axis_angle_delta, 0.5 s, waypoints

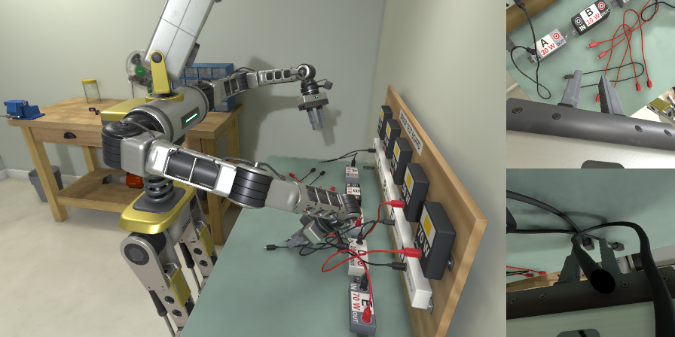R 417 -44 870, -65 18 -74, -26 -96 0, 27. L 452 390 1083, 31 -31 -90, -72 -70 0, 27. Base. Camera 491 -785 1474, -22 87 -44, 97 24 -3

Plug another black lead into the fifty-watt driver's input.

right position: 0.1 0.0 -0.1; gripper: 0.0
left position: 0.0 0.0 0.0
